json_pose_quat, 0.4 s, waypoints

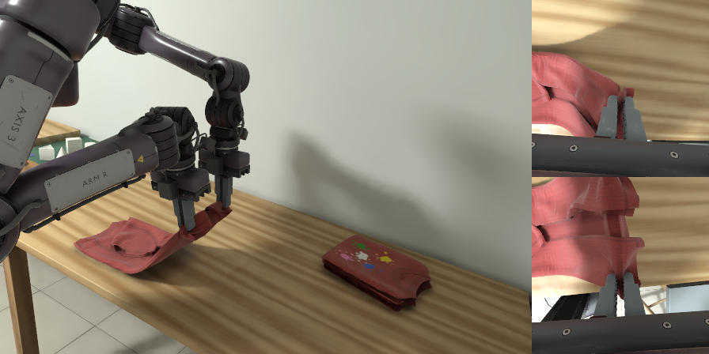R 297 -176 186, 17 -4 -99, 26 -96 9, 8. L 427 -139 187, 2 -8 -100, 26 -96 8, 7. Base. Camera -122 -749 581, 69 62 -37, 69 -71 12
{"right": {"position": [0.297, -0.176, 0.186], "rotation": [0.033, 0.987, 0.135, 0.080], "gripper": 0.008}, "left": {"position": [0.427, -0.139, 0.187], "rotation": [0.042, 0.990, 0.133, 0.006], "gripper": 0.007}, "base": [0.000, 0.000, 0.000]}

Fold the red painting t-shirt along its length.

{"right": {"position": [0.299, -0.178, 0.188], "rotation": [0.037, 0.987, 0.136, 0.081], "gripper": 0.006}, "left": {"position": [0.427, -0.141, 0.190], "rotation": [0.043, 0.990, 0.133, 0.006], "gripper": 0.006}}
